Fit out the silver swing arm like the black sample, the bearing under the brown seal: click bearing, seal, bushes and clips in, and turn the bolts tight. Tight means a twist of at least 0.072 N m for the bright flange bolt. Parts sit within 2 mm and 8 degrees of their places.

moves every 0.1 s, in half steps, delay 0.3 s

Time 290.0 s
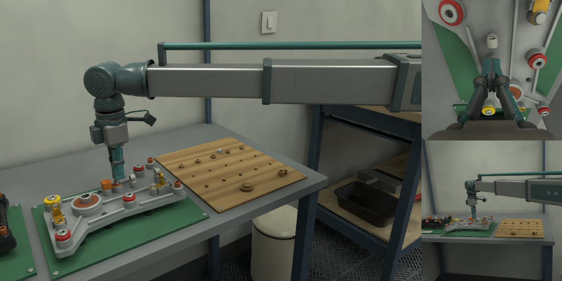C523 R443596429500600500573500432000e467539425

R500500500500340500500
R500500500500340500500
R500500500500342500500
R500502500500350500500
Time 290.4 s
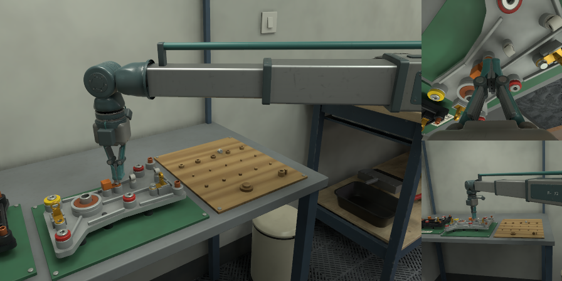C523 R443596429500600500600500503000e467539425

R500506500500392500500
R500510500500446500500
R500510500500526500500
R500508500500590500500
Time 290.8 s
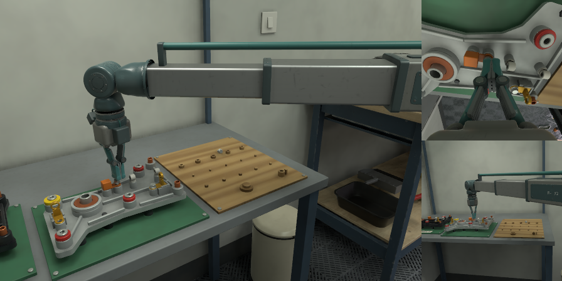C523 R443596429500600500561500579000e467539425

R500508500500634500500
R498508500500652500500
R498508502500660500500
R498508504500662500500
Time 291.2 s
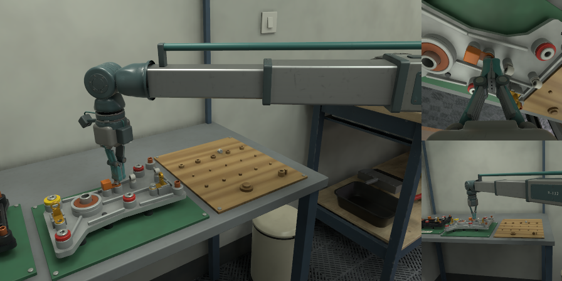C523 R443597429500600500564500577000e467540425

R499508506500662500500
R499508506500662498500
R499508506500662498500
R499508506500662498500
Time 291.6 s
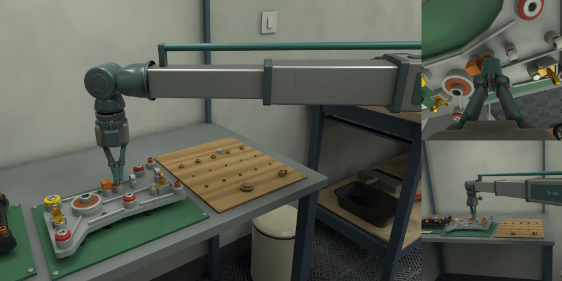C523 R443597428499600499599501512000e468540425

R500508504500662498500
R500508504500662498500
R500508504500662500500
R500508504500662500500
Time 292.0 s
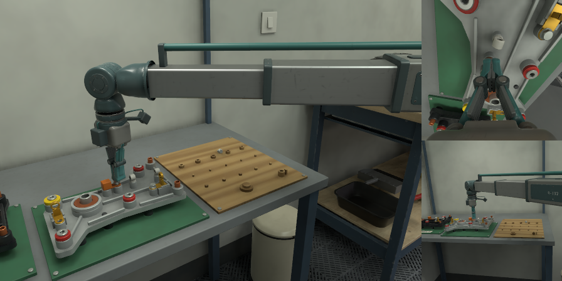C523 R443597428500600499572500430000e468540425

R499508506500662500500
R499508506500662498500
R497508506500662498500
R498508504500662498500
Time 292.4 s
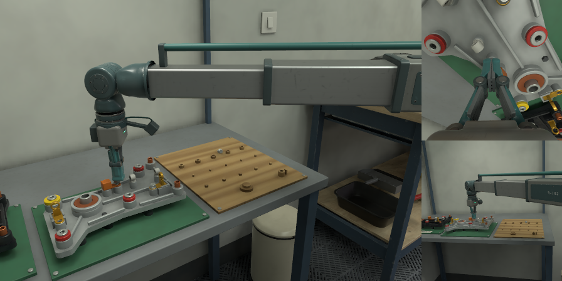C523 R443597428499600499491499400000e468540425

R498508504502662498500
R498508504502662498500
R497508506500662498500
R499508506500662500500
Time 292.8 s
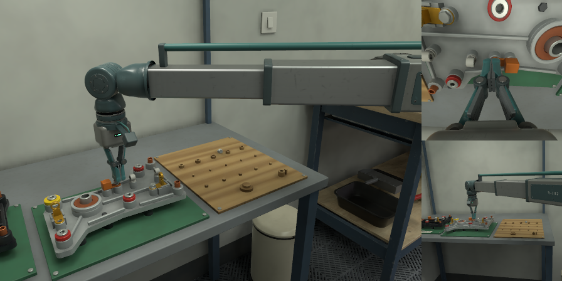C523 R443597428500600499417499445000e468540425

R499508506500662500500
R500508504500662500500
R500508504500662500500
R500508504500654500500
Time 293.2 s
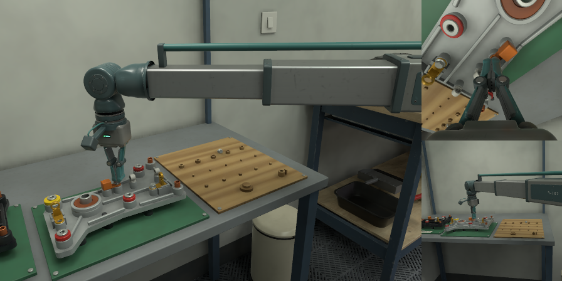C523 R443597428500600499405500530000e467540425

R499508506500612498500
R499508506500564498500
hold
R500508504
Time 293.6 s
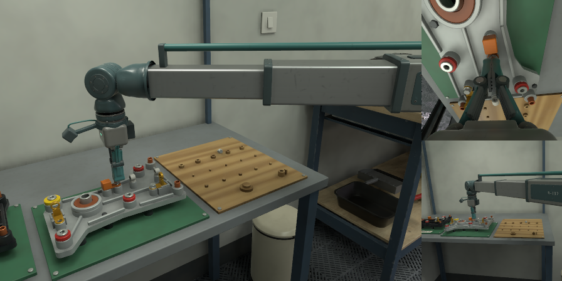C523 R443597428499600499463500593000e468540425

hold
hold
R500502504
R500498504502494500500
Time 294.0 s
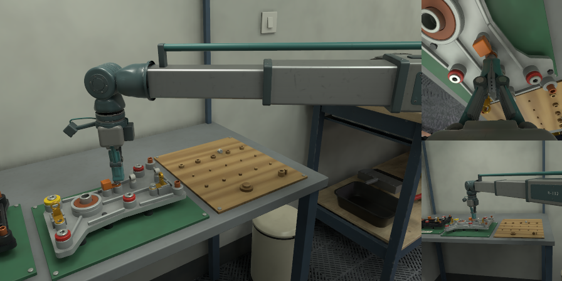C523 R443597428500600499489501599000e467540425

R500498504502452500500
R500498502502404500500
R500498500500366500500
R500498500500350500500
R500500500500344500500
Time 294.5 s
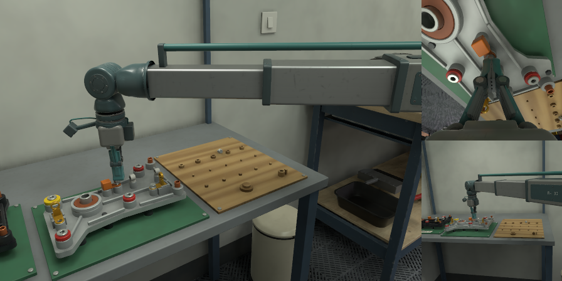C523 R443597429500600500483500598000e468540425

R500500500500342500500
R500500500500342500500
R500500500500342500500
R500500500500342500500
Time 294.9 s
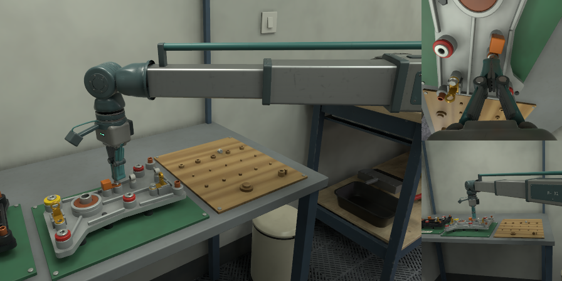C523 R443597429500600500418500558000e468540425

R500500500500342500500
R500500500500340500500
R500500500500340500500
R500500500500340500500
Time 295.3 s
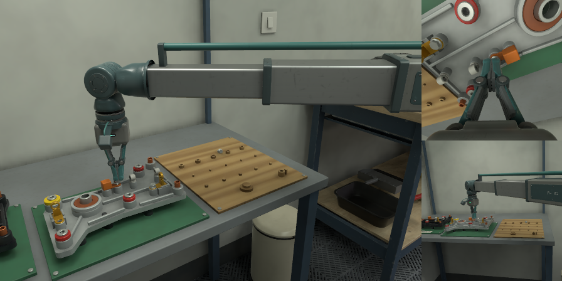C523 R443597429500600500404500473000e468540425

R500500500500342500500
R500500500500342500500
R500500500500342500500
R500500500500342500500
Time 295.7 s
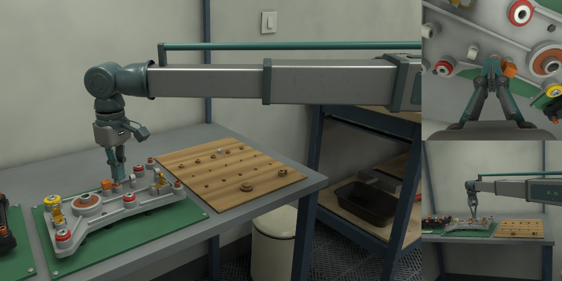C523 R443597429500600500461500408000e467540425

R500500500500342500500
R500500500500342502500
R500500500500340502500
R500500500500340502500
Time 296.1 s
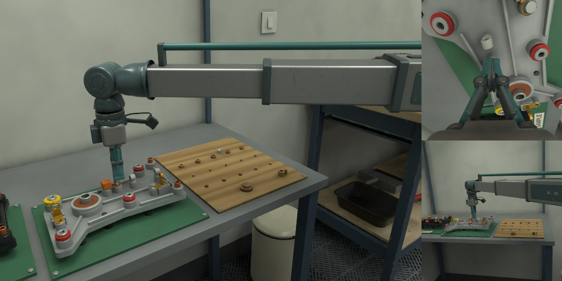C523 R443597429500600500556500417000e467540426

R500500500502340500500
R500502500502342500500
R500502500502342500500
R500500500500342500500
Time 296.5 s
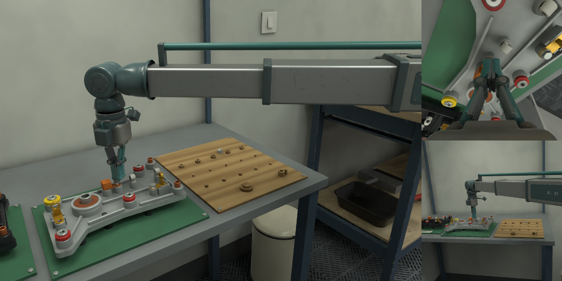C523 R443597429500600500600500492000e467539426

R500500500500350500500
R500504500500390500500
R500510500500446500500
R500510500500524500500
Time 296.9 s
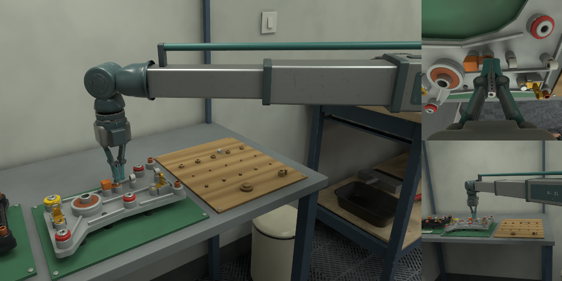C523 R443597429500600500576500564000e468540425

R500508500500590500500
R500508500500634500500
R498508502500654500500
R498508504500660500500
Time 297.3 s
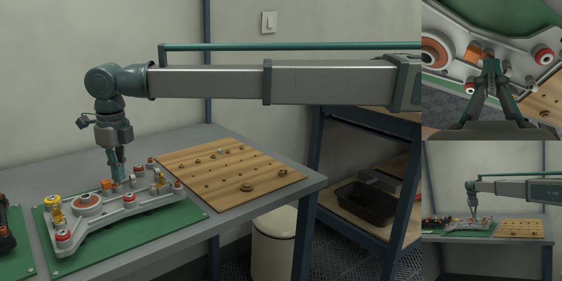C523 R443597429500600500544500590000e467540425

R498508504500662500500
R498508504500662500500
R500508504500662498500
R499508506500662498500
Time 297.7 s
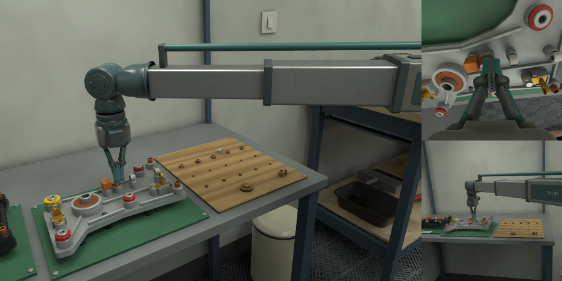C523 R443597428499600500597501523000e468540425

R499508506500662498500
R499508506500662500500
R500508504500662500500
R500508504500662500500
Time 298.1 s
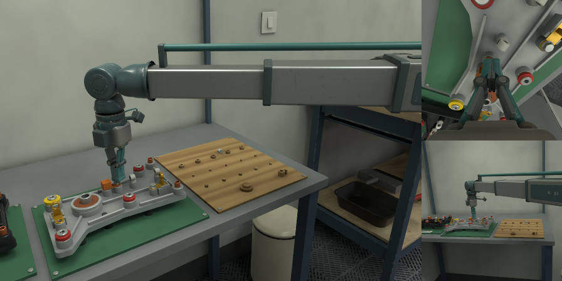C523 R443597428500600500585500448000e467540425

R500508504500662498500
R500508504500662498500
R500508504500662498500
R498508504500662500500
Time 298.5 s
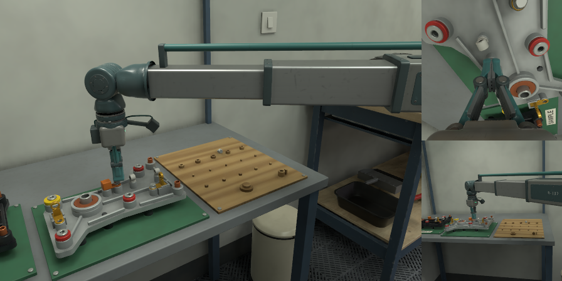C523 R443597428499600500513500401000e468540425

R497508506500662500500
R497508506502662500500
R499508506500662498500
R500508504500662498500
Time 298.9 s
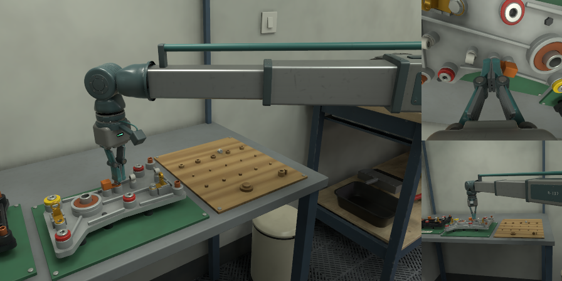C523 R443597428500600499431499427000e468540425

R500510504500662498500
R499510506500662498500
R499510506500662500500
R499510506500662500500
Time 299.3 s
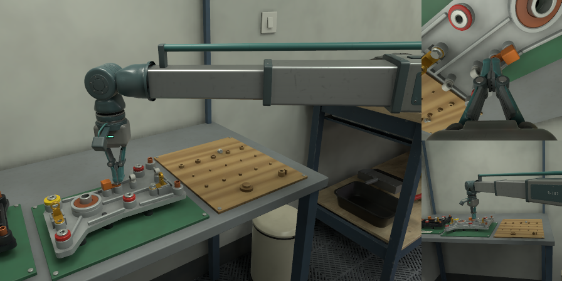C523 R443597428500600499400500508000e468540425

R499510506502654500500
R499510506502612498500
R499510506500564498500
hold
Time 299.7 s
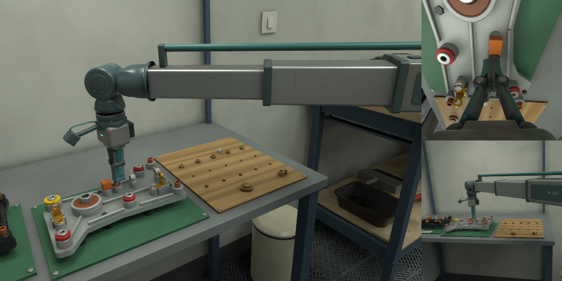C523 R443597428499600499453500588000e468540425

hold
hold
hold
R499504506
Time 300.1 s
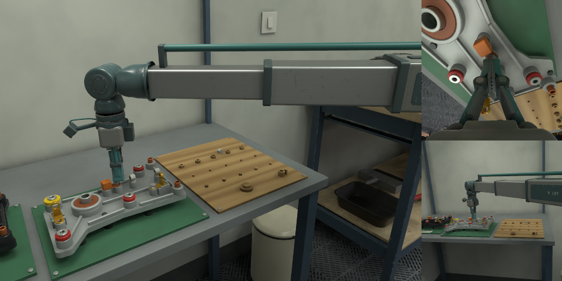C523 R443597428500600499488501599000e467540425

R499500506502494500500
R500498504502452500500
R500498502502404500500
R500498500502368500500
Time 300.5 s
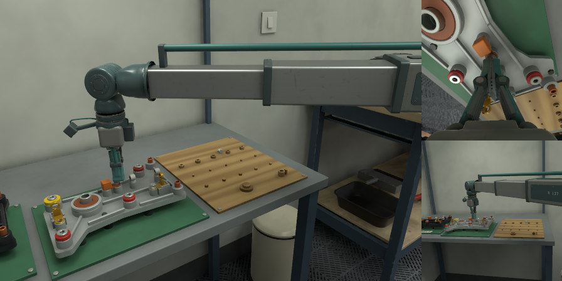C523 R443597428500600499489501599000e468540425

R500498500500350500500
R500500500500344500500
R500500500500342500500
R500500500500342500500
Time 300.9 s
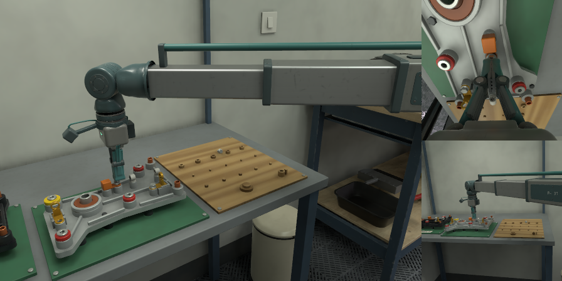C523 R443597429500600500433500574000e468540425

R500500500500342500500
R500500500500340500500
R500500500500340500500
R500500500502340500500
